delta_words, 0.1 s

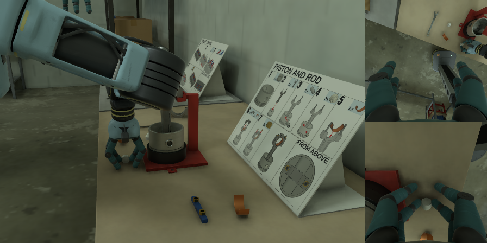R -160 399 818, -2 100 8, -98 0 -22, 31, tips 19 -24 131, 19 24 131, -19 18 131, -19 -17 131. L -335 -5 1078, 0 100 0, 54 0 -84, 112, tips 19 66 131, 19 -66 131, -19 -66 131, -19 66 131. Base. Camera 416, 0 33 95, 100 0 0

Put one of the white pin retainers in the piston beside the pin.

R up 7 open 1t500500500i500500500m500495499r500505499 L right 0 B500500500
